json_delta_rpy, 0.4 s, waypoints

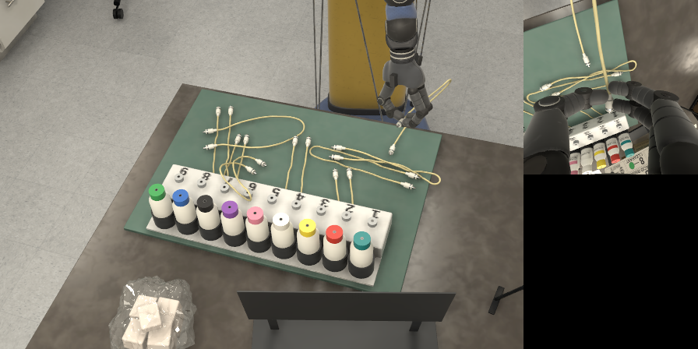R 791 84 165, 28 9 -95, 53 81 24, 2, tips 0 -15 158, 15 5 161, -15 14 160. Base. Camera 2120 -38 1548, -63 -13 -77, -10 99 -8

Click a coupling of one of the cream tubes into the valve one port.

{"arm": {"position": {"x": 53.5, "y": -28.6, "z": 17.2}, "rotation": {"roll": 11.3, "pitch": -16.3, "yaw": 0.2}, "grip": 0.00, "thumb": {"thumb_x": 0.0, "thumb_y": 12.0, "thumb_z": -6.6}, "index": {"index_x": 0.0, "index_y": -10.6, "index_z": -6.5}, "middle": {"middle_x": 0.0, "middle_y": -10.8, "middle_z": -5.6}}, "base": {"forward": -0.2, "left": 0.2, "turn_left": 0.0}}
